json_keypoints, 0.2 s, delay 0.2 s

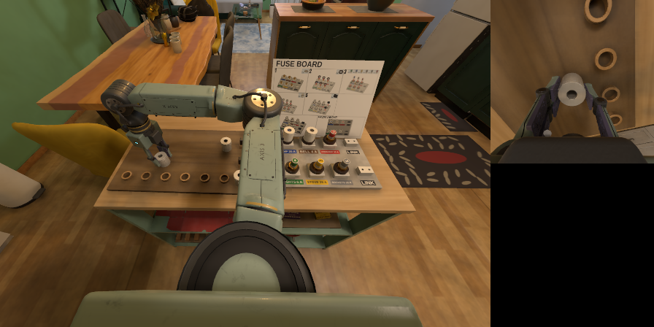R 618 325 48, 0 0 -100, -95 32 0, 41. Base. Head 1 53. Camera 230 1 537, 60 1 -80, 1 -100 0
{"arm": {"points": [617.7, 324.9, 168.5, 646.7, 315.6, 48.5, 589.0, 334.9, 48.5]}, "base": [0.0, 0.0, 0.000], "head": [0.014, 0.932]}

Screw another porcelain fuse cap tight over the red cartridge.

{"arm": {"points": [617.7, 324.9, 178.4, 644.1, 316.5, 58.5, 591.8, 334.0, 58.4]}, "base": [-0.1, -0.1, 0.000]}
